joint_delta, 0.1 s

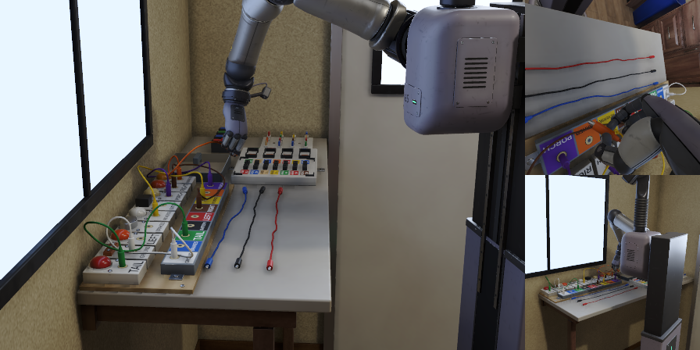R joints 118 4 -48 100 -104 63 -13, 417 -384 120, 30 -33 -90, -9 92 -37, 2, tips 15 26 91, 16 44 92, 6 38 52, -8 36 47. Torso joints 829. Base. Camera 586 1248 543, -14 -95 -28, -99 15 0

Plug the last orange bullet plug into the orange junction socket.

R581561548599691433365498t501510495i502490493m500500500r500500500
